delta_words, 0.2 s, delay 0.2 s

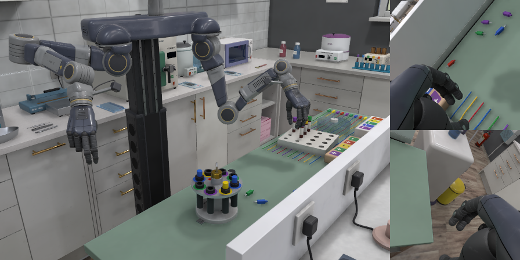R -301 431 895, 0 100 0, 23 0 -97, 45, tips 15 17 124, 24 77 125, 7 77 126, -10 40 66, -21 39 60. L 397 523 1343, 0 100 -1, -44 1 90, 29, tips 15 -25 124, 24 -69 125, 6 -69 126, -10 -40 66, -21 -40 59. Base. Camera 677, -1 38 93, 100 2 0

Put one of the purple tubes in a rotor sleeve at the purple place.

R right 0 tipaway 0 open 1t500500500m500500500r500500500l500500500 L right 52 down 3 away 87 tipaway 0 open 1t500500500i500500500m500500500r500500500l500500500 B500500500
